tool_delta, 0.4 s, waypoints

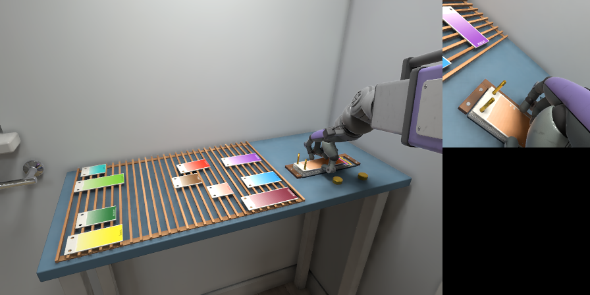R 259 382 637, 0 100 0, -33 0 95, 18, tips 17 22 105, 16 76 105, 6 34 82, -9 30 75, -18 31 66. Base. Camera 396, 0 45 89, 100 1 0

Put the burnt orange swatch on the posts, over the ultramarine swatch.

R500500500500500500501t500499500i500501500m500501501r500500501l501500501 B500500500
